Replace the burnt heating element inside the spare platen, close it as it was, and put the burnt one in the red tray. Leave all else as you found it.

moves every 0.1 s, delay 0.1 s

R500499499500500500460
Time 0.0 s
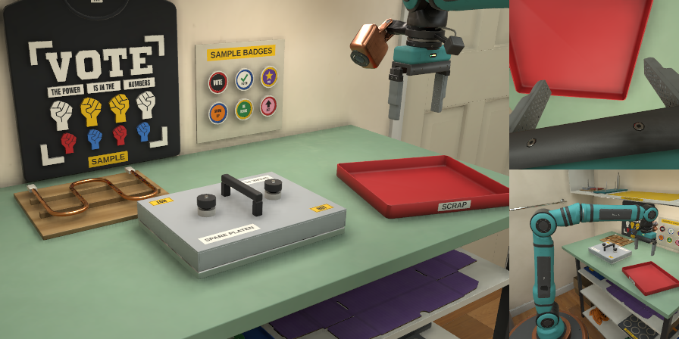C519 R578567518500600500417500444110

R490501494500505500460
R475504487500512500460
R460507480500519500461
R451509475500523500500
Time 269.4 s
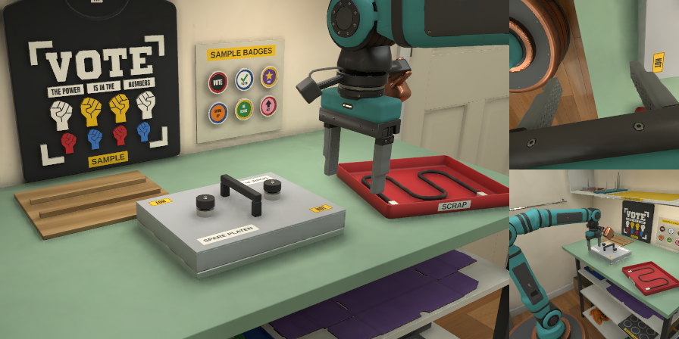C519 R536574444500600500439499579080

hold
hold
hold
hold
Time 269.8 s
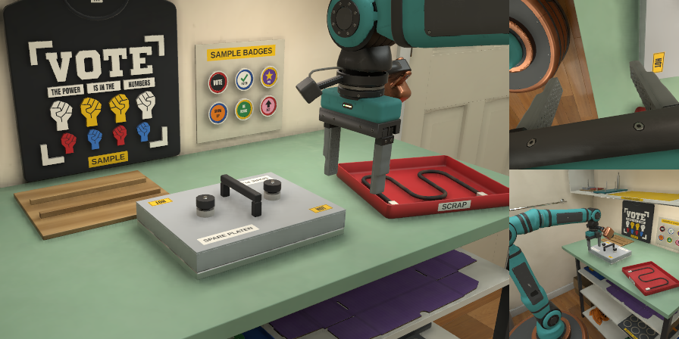C519 R536574444500600500439499579080

done
